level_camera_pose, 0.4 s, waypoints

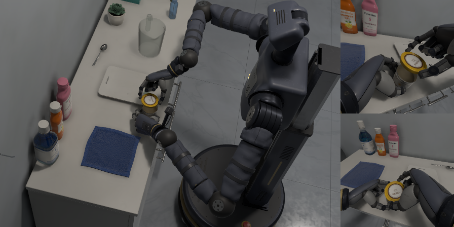R 112 1534 1221, -15 82 -55, -97 0 26, 43, tips 16 8 124, 15 87 125, 7 45 62, -10 42 56, -22 42 51. L 108 1609 1196, 16 60 78, 98 1 -21, 49, tips 15 -12 124, 23 -78 125, 6 -74 125, -10 -43 56, -22 -42 51. Camera 1632, 10 79 60, 99 -12 0
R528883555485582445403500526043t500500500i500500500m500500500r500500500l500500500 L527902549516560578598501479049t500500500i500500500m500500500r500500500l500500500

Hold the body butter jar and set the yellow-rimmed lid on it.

R528884555485582445403500526028t501522498i501478498r500499501 L527902549516560578598501479034t501480497i499512498m500510498l501501500
